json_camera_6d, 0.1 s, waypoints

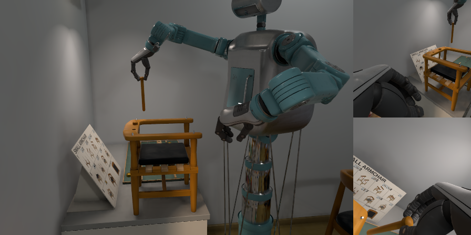R -157 -180 1306, 7 91 41, -97 -4 25, 14, tips 15 31 124, 24 60 125, 7 60 125. L 150 49 746, 12 64 75, 96 11 -25, 8, tips 15 -35 124, 24 -58 125, 6 -59 125. Base. Camera 1387, -1 -98 -22
{"right": {"position": [-0.157, -0.180, 1.306], "rotation": [-0.240, 0.414, -0.878, -0.968, -0.039, 0.246], "gripper": 0.014, "thumb": [0.015, 0.031, 0.124], "index": [0.024, 0.060, 0.125], "middle": [0.007, 0.060, 0.125]}, "left": {"position": [0.150, 0.049, 0.746], "rotation": [0.249, -0.756, 0.605, 0.961, 0.112, -0.255], "gripper": 0.008, "thumb": [0.015, -0.035, 0.124], "index": [0.024, -0.058, 0.125], "middle": [0.006, -0.059, 0.125]}, "base": [0.000, 0.000, 0.000]}

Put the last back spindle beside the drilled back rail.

{"right": {"position": [-0.166, -0.188, 1.206], "rotation": [0.001, 0.416, -0.909, -1.000, 0.010, 0.004], "gripper": 0.000, "thumb": [0.018, 0.045, 0.120], "index": [0.022, 0.052, 0.123], "middle": [0.006, 0.054, 0.123]}, "left": {"position": [0.150, 0.049, 0.747], "rotation": [0.242, -0.756, 0.608, 0.962, 0.107, -0.249], "gripper": 0.008, "thumb": [0.015, -0.035, 0.124], "index": [0.024, -0.058, 0.125], "middle": [0.006, -0.059, 0.125]}, "base": [0.000, 0.000, 0.000]}
